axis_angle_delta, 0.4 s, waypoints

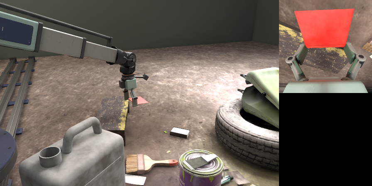R 704 385 166, 6 1 -100, 12 -99 0, 91. Base. Camera 367 -746 654, 30 89 -35, 95 -33 -1

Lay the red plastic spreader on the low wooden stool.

position: -8.3 8.3 -1.9; gripper: 8.9
base: 0.0 0.0 0.0
